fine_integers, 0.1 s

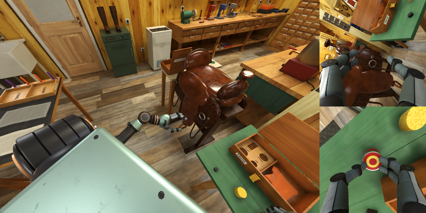R 331 -431 64, 1 1 -100, 88 47 1, 27, tips 0 -22 145, 12 22 146, -12 22 146. L 471 124 187, 56 -78 -29, -52 -6 -85, 67, tips 0 43 145, 12 -42 147, -12 -41 147. Base. Camera 115 43 756, 53 36 -77, 57 -82 0
33086,-43137,6368,16141,26922,162,2716,0,-2219,14457,1152,2193,14614,-1151,2220,14591,47105,12413,18651,-12844,20958,-18113,6714,0,4270,14502,1152,-4176,14675,-1151,-4133,14654,0,0,0

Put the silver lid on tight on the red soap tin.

33088,-43160,6347,16142,26924,160,401,0,-1280,14151,1152,1347,14375,-1152,1499,14386,47104,12409,18649,-12840,20957,-18115,6723,0,4248,14502,1151,-4157,14672,-1151,-4139,14651,1,-1,2
